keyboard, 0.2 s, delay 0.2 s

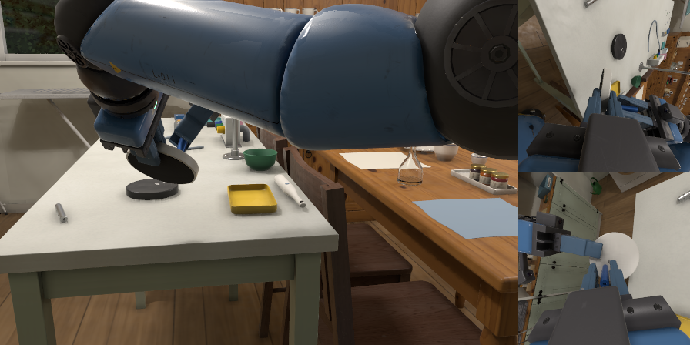R -104 113 616, -45 61 -66, -39 53 75, 23. L -141 123 575, -3 65 76, 22 -74 64, 15. Camera 266, 0 26 97, 100 0 0

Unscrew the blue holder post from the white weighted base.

R> d1 f1 w1 k5 e18 l15 L> x15
